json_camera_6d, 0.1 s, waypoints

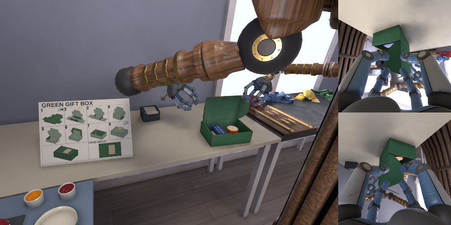R 521 -77 1199, -63 76 -16, 10 -12 -99, 50, tips 0 -35 179, 34 0 179, 0 35 179, -35 0 179. L 138 -53 1113, 73 67 15, -32 14 94, 50, tips 0 35 179, 35 0 179, 0 -34 179, -34 0 179. Base. Camera 632, 4 -90 -44
{"right": {"position": [0.521, -0.077, 1.199], "rotation": [0.772, 0.636, -0.003, 0.097, -0.123, -0.988], "gripper": 0.050, "thumb": [0.000, -0.035, 0.179], "index": [0.034, 0.000, 0.179], "middle": [0.000, 0.035, 0.179], "ring": [-0.035, 0.000, 0.179]}, "left": {"position": [0.138, -0.053, 1.113], "rotation": [-0.610, 0.728, -0.314, -0.320, 0.136, 0.938], "gripper": 0.050, "thumb": [0.000, 0.035, 0.179], "index": [0.035, 0.000, 0.179], "middle": [0.000, -0.034, 0.179], "ring": [-0.034, 0.000, 0.179]}, "base": [0.000, 0.000, 0.000]}

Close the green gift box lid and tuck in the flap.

{"right": {"position": [0.491, -0.074, 1.189], "rotation": [0.772, 0.636, 0.001, 0.098, -0.118, -0.988], "gripper": 0.051, "thumb": [0.000, -0.036, 0.179], "index": [0.034, 0.000, 0.179], "middle": [0.000, 0.035, 0.179], "ring": [-0.036, 0.000, 0.179]}, "left": {"position": [0.168, -0.052, 1.114], "rotation": [-0.617, 0.721, -0.316, -0.327, 0.131, 0.936], "gripper": 0.050, "thumb": [0.000, 0.035, 0.179], "index": [0.034, 0.000, 0.179], "middle": [0.000, -0.035, 0.179], "ring": [-0.035, 0.000, 0.179]}, "base": [0.000, 0.001, 0.000]}
